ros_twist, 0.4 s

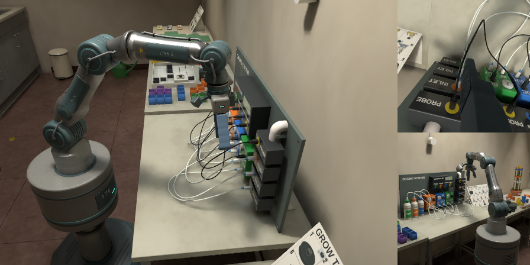R 669 -20 336, 11 -3 -99, -35 93 -7, 90. Base. Camera 821 -759 849, -24 79 -56, 96 30 1

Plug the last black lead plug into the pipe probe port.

twist: {linear: {x: -0.189, y: -0.118, z: 0.005}, angular: {x: 0.14, y: -0.12, z: -0.16}}
gripper: {position: 0.090}
cmd_vel: {linear: {x: 0.000, y: 0.000}, angular: {z: 0.000}}
